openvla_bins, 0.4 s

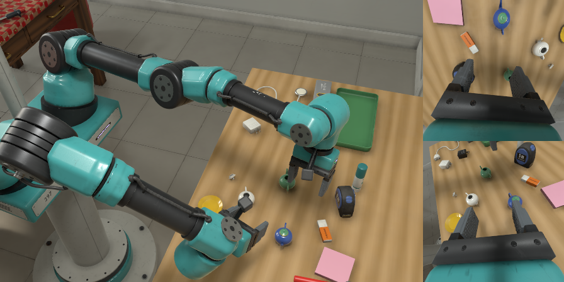R 87 188 1025, 59 -21 78, 77 43 -47, 66. L 235 99 1063, -8 82 57, -84 -37 41, 70. Camera 1778, -4 -70 -72

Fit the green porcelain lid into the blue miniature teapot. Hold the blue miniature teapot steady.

done
